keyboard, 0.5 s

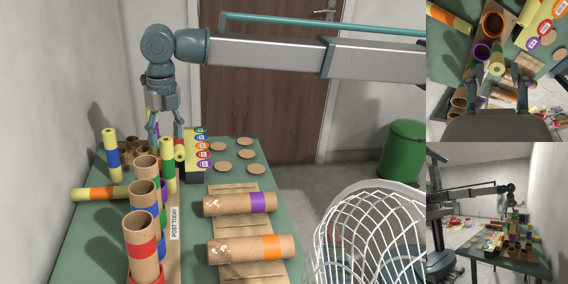R -116 419 722, 0 100 0, 82 0 57, 54. Base. Camera 599, 0 51 86, 100 0 0

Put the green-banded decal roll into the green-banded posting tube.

> x24
